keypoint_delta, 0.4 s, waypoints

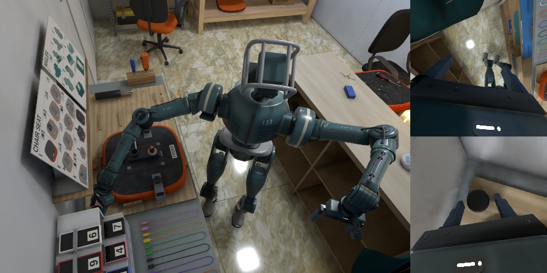R -421 1216 500, -34 87 -36, -72 0 69, 68. L 510 892 339, 0 100 0, -95 0 31, 110. Base. Camera 1277, 6 78 62, 100 -7 0

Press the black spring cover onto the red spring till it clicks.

R496511496500499500500499500 L500500500 B500500500
